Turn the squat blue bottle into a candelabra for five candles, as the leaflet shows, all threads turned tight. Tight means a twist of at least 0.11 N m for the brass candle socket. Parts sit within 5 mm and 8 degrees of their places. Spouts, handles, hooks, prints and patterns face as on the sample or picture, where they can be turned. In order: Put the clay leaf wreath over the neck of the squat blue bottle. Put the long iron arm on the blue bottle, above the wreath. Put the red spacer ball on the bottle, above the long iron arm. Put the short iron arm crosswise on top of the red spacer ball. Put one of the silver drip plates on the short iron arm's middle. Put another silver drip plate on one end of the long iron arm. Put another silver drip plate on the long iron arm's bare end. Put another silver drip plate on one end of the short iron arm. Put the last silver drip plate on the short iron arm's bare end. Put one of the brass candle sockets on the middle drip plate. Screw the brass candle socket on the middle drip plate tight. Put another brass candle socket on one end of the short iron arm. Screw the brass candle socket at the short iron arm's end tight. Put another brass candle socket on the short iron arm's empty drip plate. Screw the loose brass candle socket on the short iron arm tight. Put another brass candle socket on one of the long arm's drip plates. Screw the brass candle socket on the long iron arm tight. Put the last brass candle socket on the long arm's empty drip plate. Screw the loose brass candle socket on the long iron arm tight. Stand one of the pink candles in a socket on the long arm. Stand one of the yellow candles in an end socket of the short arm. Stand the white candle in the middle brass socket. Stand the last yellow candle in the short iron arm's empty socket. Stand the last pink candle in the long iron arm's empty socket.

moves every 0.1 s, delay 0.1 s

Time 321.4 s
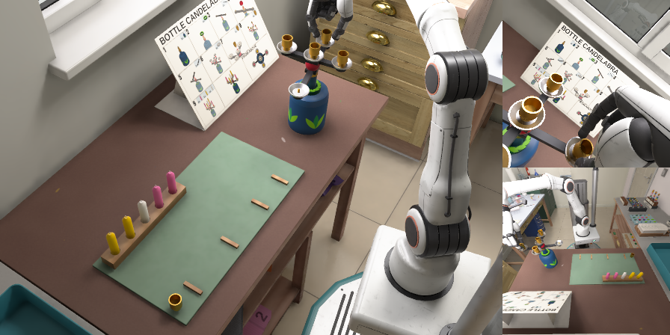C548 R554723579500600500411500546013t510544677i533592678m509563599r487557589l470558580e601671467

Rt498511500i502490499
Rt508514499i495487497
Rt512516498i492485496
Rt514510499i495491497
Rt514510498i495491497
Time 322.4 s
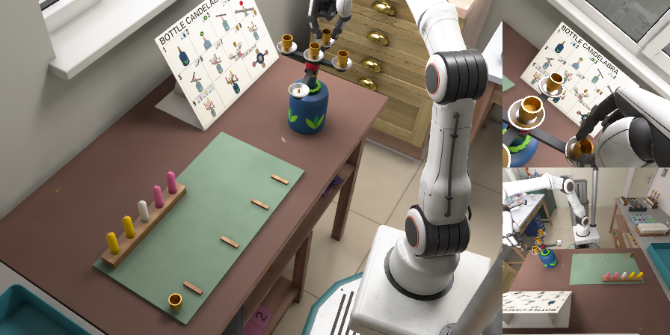C548 R554723579500600500411500546007t513547677i531587678m509563599r487557589l470558580e601671467

Rt513517494
Ri497485495
Rt503500499i498502500
Rt502496500i499505500
Rt500496500
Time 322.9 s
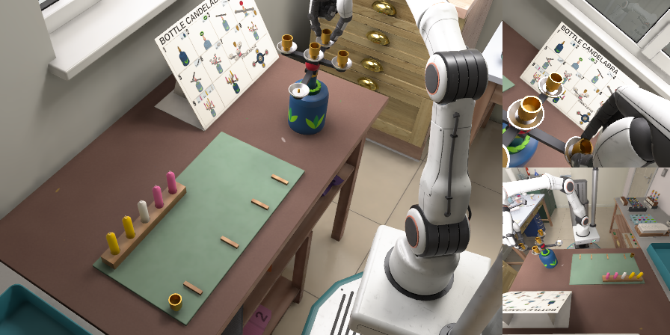C548 R554723579499600500411500546011t523544677i522591678m509563599r487557589l470558580e601671467

Rt495498500i504503500
Rt487502500i512499500
Rt481507500i517494500
Rt483509500i515491500
Rt493510499i506490499
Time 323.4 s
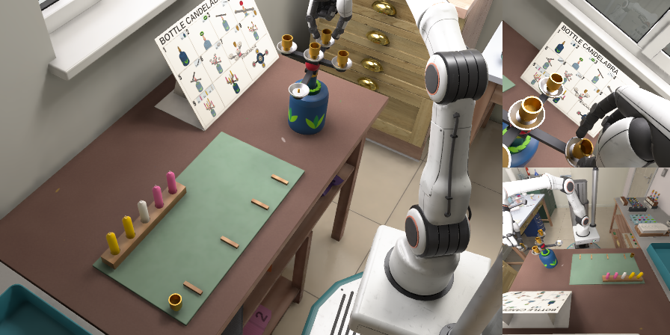C548 R554723579500600500411500546010t506546677i537590678m509563599r487557589l470558580e601671467

Rt505513499i497488498
Rt512515498i493485496
Rt515511499i494490497
hold
Rt514510498i494491496
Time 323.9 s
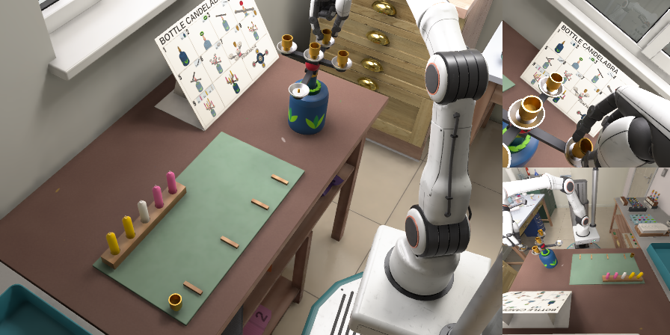C548 R555723579500600500411500546000t505552677i537581678m509563599r487557589l470558580e601671467

Rt515511497i494491496
Rt515512496i492490495
Rt515513495i492489495
Rt515515495i493488495
Rt514517494i495486495
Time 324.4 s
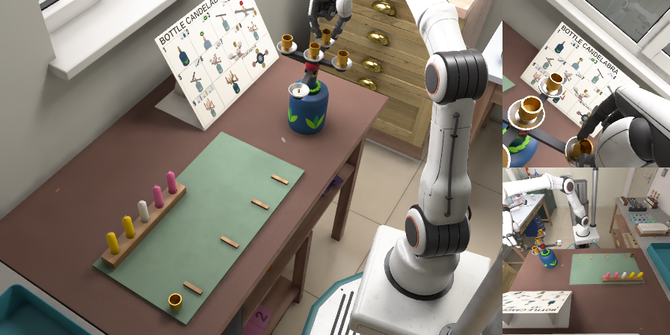C548 R554723579500600500411500546008t514546677i528588678m509563599r487557589l470558580e601671467

hold
Rt505501499i497501500
Rt502498499i498503500
Rt502496500i499505500
Rt498497500i502503500
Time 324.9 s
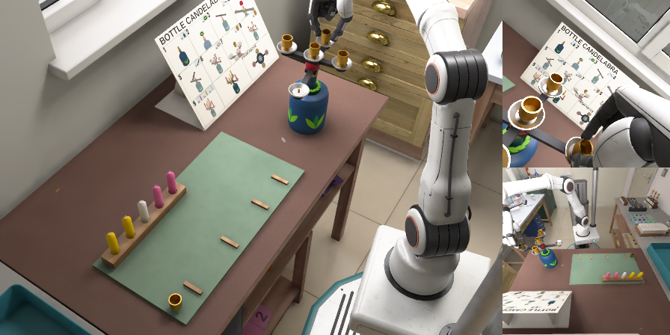C548 R554723579499600500411500546013t523544676i521592678m510563599r487557589l470558580e601671467

Rt489499500i509501500
Rt482505500i515496500
Rt482509500i517492500
Rt489510500i510491500
Rt501512499i501489498
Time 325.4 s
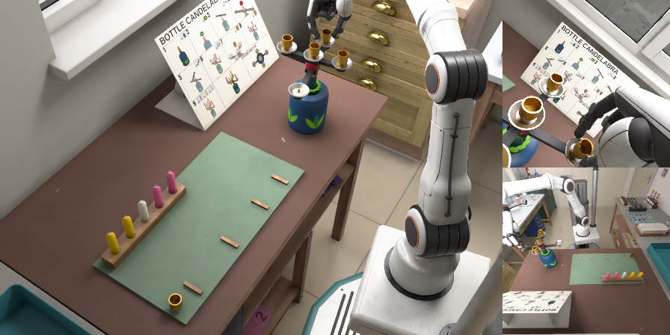C548 R554723579500600500411500546007t504548677i540588678m509563599r487557589l470558580e601671467

Rt510514498i494486496
Rt513515497i493485495
Rt513510499i494491497
Rt514509499
Rt515510498i494491496
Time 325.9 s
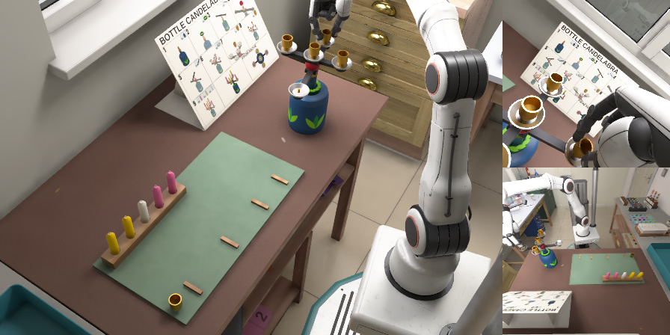C548 R555723579500600500411500546000t505552677i537582678m509563599r487557589l470558580e601671467

Rt515511497i493490496
Rt515513495i492490495
Rt515514495i492488495
Rt514516494i494487495
Rt512518494i496486495
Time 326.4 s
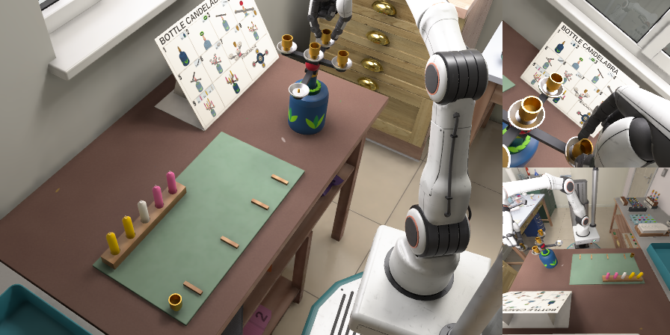C548 R554723579500600500411500546009t517546677i527588678m509563599r487557589l470558580e601671467

Ri499485496
Rt503499499i498502500
Rt501496499i499505500
Rt499496500
Rt493498500i506502500
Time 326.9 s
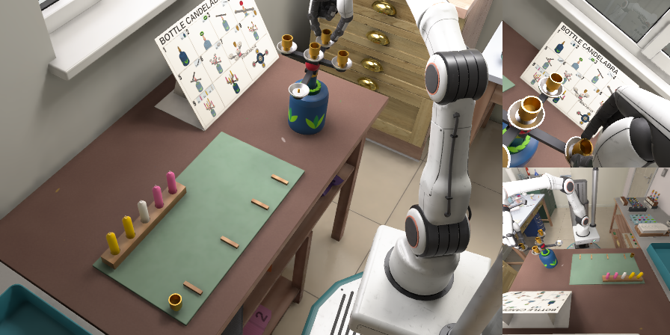C548 R554723579499600500411500546014t523543676i522592678m509563599r487557589l470558580e601671467

Rt485503500i514498500
Rt481508500i517493500
Rt486510500i513491500
Rt496511500i504490499
Rt506513499i496488497
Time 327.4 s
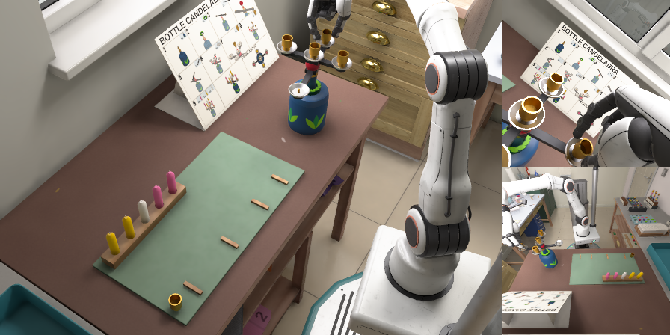C548 R554723579500600500411500546004t502550677i541586678m509563599r487557589l470558580e601671467

Rt512515498i493485496
Rt514511499i495491497
Ri495491497
Rt514510498i494492496
Rt514511497i493491496
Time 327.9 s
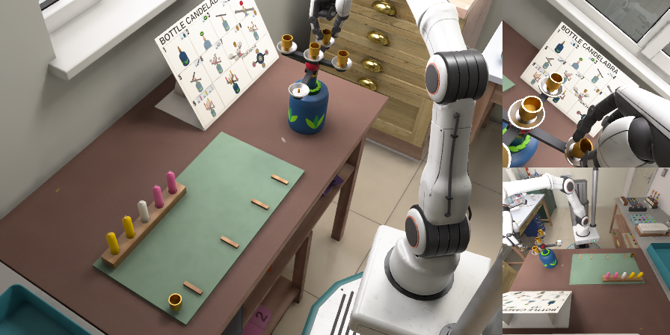C548 R555723579500600500411500546000t507551678i537582678m509563599r487557589l470558580e601671467

Rt515512495i492490495
R500500499t515514495i492489495
Rt515516494i493488495
Rt513517494i495486495
Rt511518495i498485496
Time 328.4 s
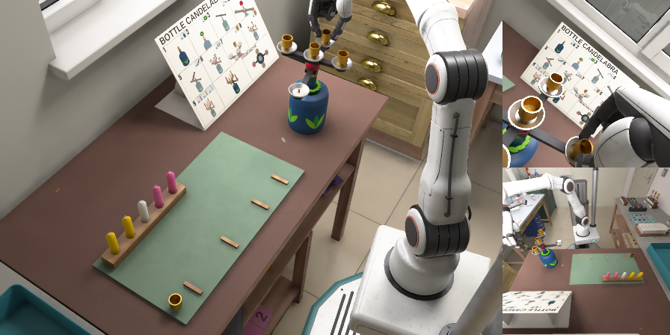C548 R554723579500600500411500546009t518546677i525589678m509563599r487557589l470558580e601671467

Rt504500499i498501500
Rt501497499i499504500
Rt500496500i499505500
Rt496497500i503503500
Rt488500500i510500500
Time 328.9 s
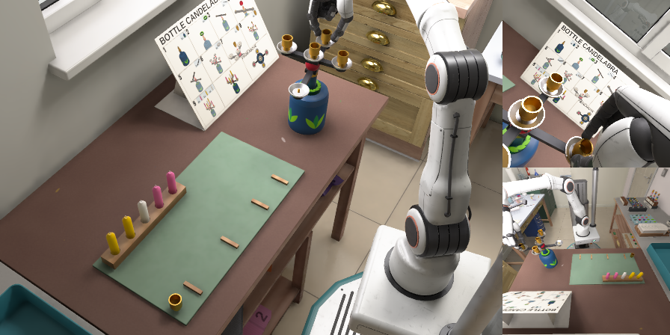C548 R554723579500600500411500546015t523542677i521594678m510563599r487557589l470558580e601671467

Rt482506500i517494500
Rt482509500i516491500
Rt491510500i508491500
Rt503512499i499489498
Rt511515498i493486496
